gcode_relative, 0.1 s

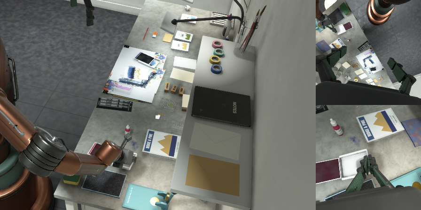R 535 -492 50, 55 18 -82, 58 -78 21, 1. L 502 -95 569, 0 0 -100, 0 100 0, 138. Camera 37 -1219 1355, 44 53 -73, 83 -54 11

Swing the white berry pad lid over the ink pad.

T1 G91 G1 X-2.2 Y3.0 Z6.0 A-3.1 B-2.4 C0.3 S0.5
T2 G91 G1 X0.0 Y-0.1 Z0.0
